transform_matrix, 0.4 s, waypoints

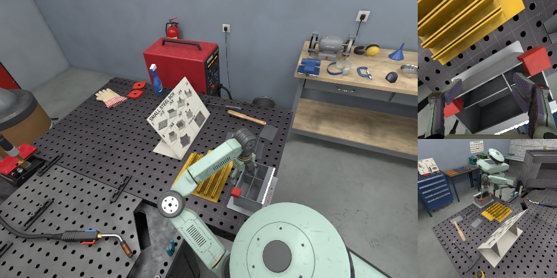R 473 -328 115, 0 0 -100, -21 -98 0, 98. Base. Camera 133 172 1001, 51 -47 -72, -72 -69 -7
matrix: 0.977 -0.214 0.000 0.473 -0.214 -0.977 -0.005 -0.328 0.001 0.005 -1.000 0.115; gripper: 0.098
base: 0.000 0.000 0.000

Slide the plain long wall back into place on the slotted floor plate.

matrix: 0.944 -0.329 0.000 0.505 -0.329 -0.944 -0.004 -0.300 0.001 0.003 -1.000 0.177; gripper: 0.120
